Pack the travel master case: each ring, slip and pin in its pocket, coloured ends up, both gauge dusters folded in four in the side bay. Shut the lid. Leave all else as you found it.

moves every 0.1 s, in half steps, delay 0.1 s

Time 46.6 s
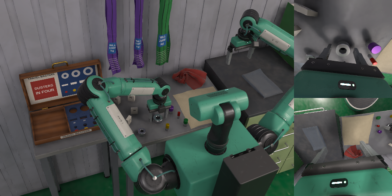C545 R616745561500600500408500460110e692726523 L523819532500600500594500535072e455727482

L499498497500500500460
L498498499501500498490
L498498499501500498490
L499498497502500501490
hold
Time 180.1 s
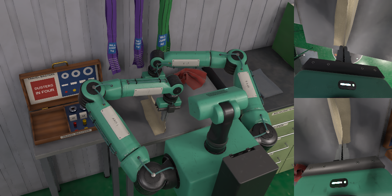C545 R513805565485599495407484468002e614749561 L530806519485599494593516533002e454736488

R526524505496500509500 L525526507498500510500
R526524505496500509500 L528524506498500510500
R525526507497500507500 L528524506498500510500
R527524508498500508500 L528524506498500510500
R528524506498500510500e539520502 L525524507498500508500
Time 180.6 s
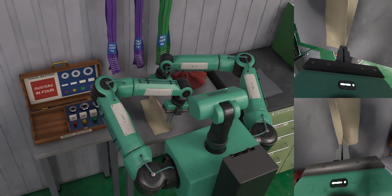C545 R520813568477597492408475468002e625755563 L537813521476597492591525532002e465738496

R528522506496500509500 L527522508497500507500
R529518509497500507500 L529518509497500507500
R529512509499500506500 L529514509499500506500
R528508506499500506500 L528510506500500504500e537504515
R521504503 L521504503e528504511
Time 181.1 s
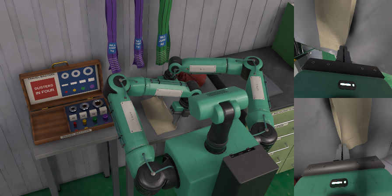C545 R528819571469595490411468469002e637760563 L545819524469595489589533531002e477741503

R513502501 L513502501499500502500e519502507
L504500500
hold
R499498497500500500500
hold
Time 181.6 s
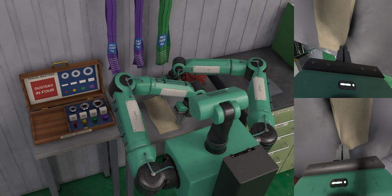C545 R531819572468594489411466469003e640761563 L548820525468594488589534531002e482741504

hold
hold
L497498497
R497498497 L495498496
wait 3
R503498499500500500509 L503498499500500500509
R506496501500500500523 L506498501500500500523
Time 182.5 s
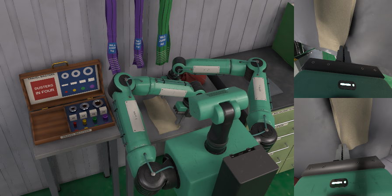C545 R531819572468594489411466469003e640761563 L548820525468594489589534531002e481741504

R512496503 L512496503
R516494503500500500527 L515494505500500500504
R518494504 L518494504
R520492505 L521492503
R522488506 L522488506
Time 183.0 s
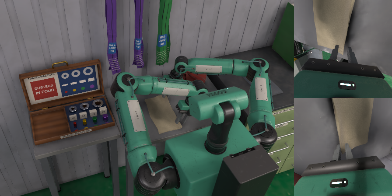C545 R535819573467594489411466469026e644762562 L551819526468594488589534531029e484741505

R522482506 L521482507
R520472505 L520472505
R514460502 L516460503
R506444501e504474495 L508446502
R500436500e497470497 L501438498
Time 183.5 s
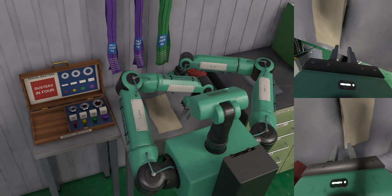C545 R540813575467594489411466469029e648760561 L557813528468594488589535531029e489739506

R495438497e490472498 L494440495
R493452497 L491452496
R495472496 L493472497
L499490497
L501498498
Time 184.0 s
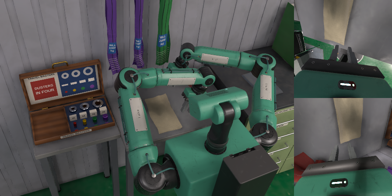C545 R540800575468594489411466469029e648753560 L556800528468594488589534531029e488733503

hold
hold
R497498497500502500500 L495500497503504499500
R500498496499506497503 L490500498503508499503
R501500494497512497500 L482500496502512496500
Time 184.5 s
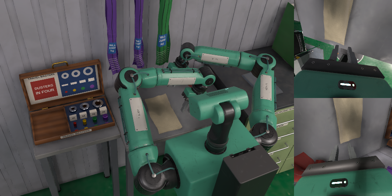C545 R540800575467594489411466470029e648753560 L556800528468594489589534530029e488733503

R504500491498518495500 L473500496503518495503
R505500489496522494500 L469502496503524493500
R505500489494524493503 L467502496503526493500
R505500489494524493500 L467502496503526493500e453502483
R505500489496524494500 L466502497505524494504
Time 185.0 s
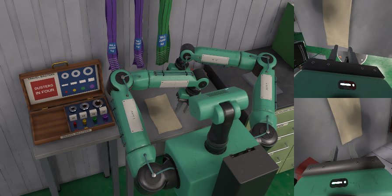C545 R541800573470595491406469486035e648751559 L549801528471596497595529514033e478734500

R505500489496524494500 L467502496505524494500
R505500489494526493504 L467502496504526491500
R505500489494524493500 L467502496504526491500
R505500489496524494500 L467502496503526493504
R505500489496524494500e495486497 L469502496503526493500
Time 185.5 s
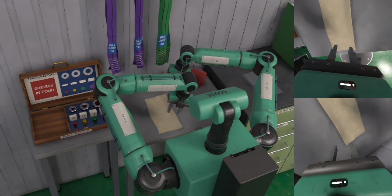C545 R542801571474596493404475510039e648749559 L540801527479597508597522492037e465735494

R505500489494524493504 L469502496505524494500
R505500489494524493500 L467500496505524494500
R505500489496524494500 L469502496503526493504
R506500487496524494500 L469502496503526493500
R504500486494524493500 L470502497503526493500
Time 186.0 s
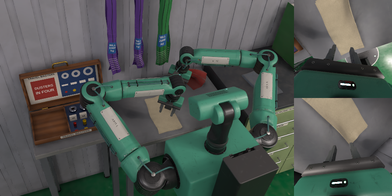C545 R544801568478597494407481533043e647746558 L532802527488598515594516470045e452740487

R502502486494524495500 L475502502503526493500
R501504483495526497503 L481504509502526492500
R500504480494526499500 L486506511499526493500e474520484
R497506479494524499500 L488506512499526493500
R497506479494524499500 L488506512501526494500
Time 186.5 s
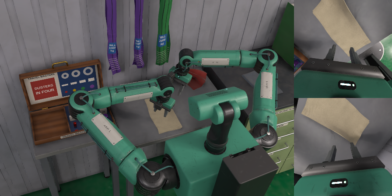C545 R544802565480598493417487554046e647744558 L525804528499598519584511448045e442746481

R496506476493524501500 L487506514501526494500
R496506476493524501500 L487506514501524494500
R497506479494524499500 L490506513499524493500
R497506479494526499500e496492498 L490504513499526493500
R498506477495526502500 L490506513501526494500
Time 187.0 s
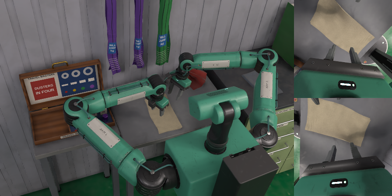C545 R543805559479597491432491573046e647744558 L522806532509598517570506429045e436752477

R498506477495524502500 L488506512501526494500
R497506479493524501500 L488506512499526493500
R497506479494524499500 L488506512499526493500
R495508478494524499500 L490506513501526494500
R495512478494524499500 L490508513501526494500
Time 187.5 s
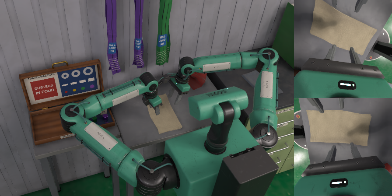C545 R542807554476597491451496587046e648743557 L519808536519597513550502414045e433759475

R493518477493524501500 L492516512501524494500e495522497
R490536480496516500500 L501534512500516496500e500524504
R488548488498508499500 L509548509501508498500e506528511
R490540493 L511544505501504498500e505524509
R494524495e487508505 L508526502e506516507
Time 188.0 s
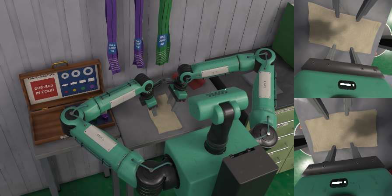C545 R540815549475596491466500594046e645744558 L518815540526596509534500406045e433765475

R498510495 L505510498
hold
hold
hold
hold
hold
